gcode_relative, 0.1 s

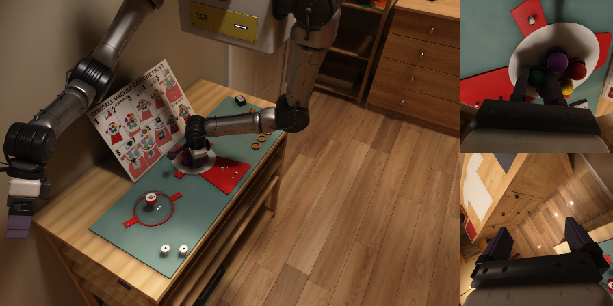R 731 -109 373, 62 11 -78, -40 -80 -44, 94. L 123 -99 40, -9 -11 -99, -59 -80 14, 29. Base. Camera 888 495 999, -62 -37 -69, -51 86 0

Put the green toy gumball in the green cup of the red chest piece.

T2 G91 G1 X-0.3 Y-0.3 Z0.0 A0.0 B0.0 C0.0 S38.5
